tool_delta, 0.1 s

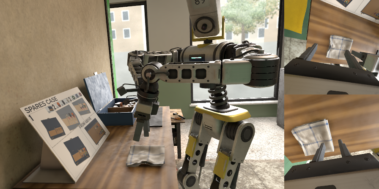R 0 325 810, 0 100 0, 11 0 99, 43. L -28 250 645, -28 94 18, 12 -15 98, 90. Base. Camera 403, -1 19 98, 100 6 0

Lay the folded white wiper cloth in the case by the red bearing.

R501501500500500500500 L516504464512511503500 B500500500
